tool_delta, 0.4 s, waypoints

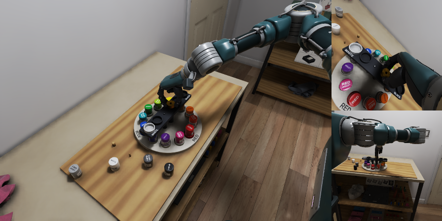R 12 486 526, 0 100 -1, -91 1 40, 21, tips 11 28 124, 25 63 126, 6 66 125, -10 43 56, -22 42 51. Base. Camera 609, -1 71 71, 100 1 0

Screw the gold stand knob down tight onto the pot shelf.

R499500500500499517485t513532487i496482493m499486494r500500500l501499501 B500500500
